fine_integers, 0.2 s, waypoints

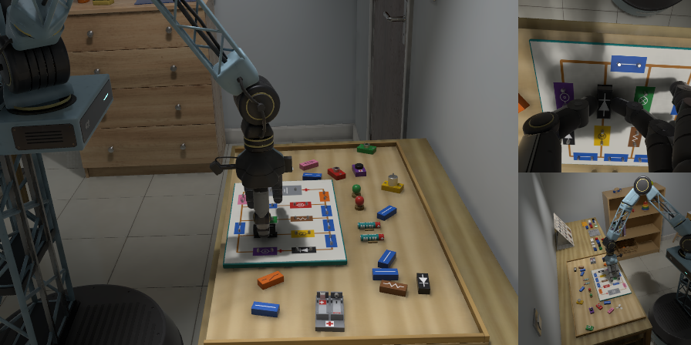R 575 -270 55, 0 0 -100, 5 100 0, 16, tips 0 -21 176, 30 98 176, 0 18 177, -30 108 170. Base. Camera 578 -1379 708, -1 90 -43, 100 -2 -6
57461,-27036,5518,748,31398,56,1556,0,-2101,17551,3034,9796,17559,0,1785,17744,-3034,10811,17024,0,0,0

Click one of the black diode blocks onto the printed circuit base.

57489,-26980,4973,739,31393,52,101,0,-1095,17226,3034,9784,17568,0,212,17160,-3034,10834,17032,-6,0,-2
